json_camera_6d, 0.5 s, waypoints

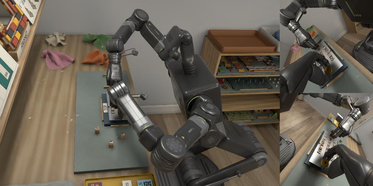R -114 -15 1420, -8 80 59, 9 60 -80, 20, tips 13 29 124, 25 63 125, 6 63 124, -10 41 58, -21 40 52. L -84 95 1270, -7 81 58, 4 59 -81, 20, tips 15 -28 124, 25 -63 126, 6 -62 125, -10 -41 58, -21 -39 53. Base. Camera 894, 8 -81 -58
{"right": {"position": [-0.114, -0.015, 1.420], "rotation": [0.992, 0.006, 0.123, 0.095, 0.597, -0.796], "gripper": 0.020, "thumb": [0.013, 0.029, 0.124], "index": [0.025, 0.063, 0.125], "middle": [0.006, 0.063, 0.124], "ring": [-0.010, 0.041, 0.058], "little": [-0.021, 0.040, 0.052]}, "left": {"position": [-0.084, 0.095, 1.270], "rotation": [0.996, 0.039, 0.075, 0.038, 0.586, -0.809], "gripper": 0.020, "thumb": [0.015, -0.028, 0.124], "index": [0.025, -0.063, 0.126], "middle": [0.006, -0.062, 0.125], "ring": [-0.010, -0.041, 0.058], "little": [-0.021, -0.039, 0.053]}, "base": [0.000, 0.000, 0.000]}

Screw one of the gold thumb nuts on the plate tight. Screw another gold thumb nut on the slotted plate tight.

{"right": {"position": [-0.113, -0.014, 1.419], "rotation": [0.763, 0.427, -0.485, -0.642, 0.413, -0.646], "gripper": 0.005, "thumb": [0.021, 0.062, 0.110], "index": [0.021, 0.046, 0.119], "middle": [0.005, 0.050, 0.119], "ring": [-0.010, 0.043, 0.056], "little": [-0.022, 0.042, 0.051]}, "left": {"position": [-0.084, 0.096, 1.270], "rotation": [0.569, 0.518, -0.639, -0.818, 0.280, -0.502], "gripper": 0.005, "thumb": [0.018, -0.060, 0.111], "index": [0.022, -0.046, 0.119], "middle": [0.005, -0.049, 0.118], "ring": [-0.010, -0.043, 0.056], "little": [-0.021, -0.041, 0.051]}, "base": [0.000, 0.000, 0.000]}
